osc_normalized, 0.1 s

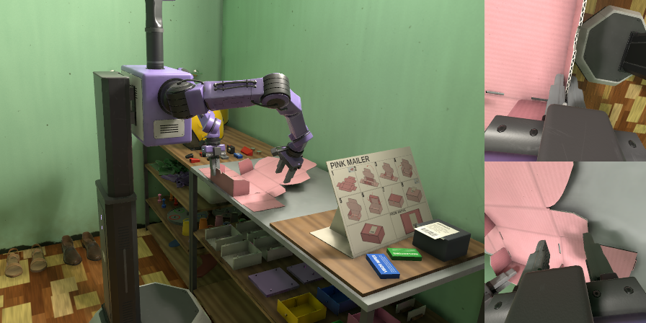R 531 -158 93, -2 44 -90, 11 -89 -44, 50. L 334 82 53, 0 -24 -97, -100 0 0, 7. Base. Camera -386 -1506 649, 45 84 -30, 89 -46 4

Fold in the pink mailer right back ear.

[0.010, -0.018, -0.061, 0.006, 0.006, -0.022, -0.07, 0.000, 0.000, 0.000, 0.000, 0.000, 0.000, 1.00, 0.000, 0.000, 0.000]
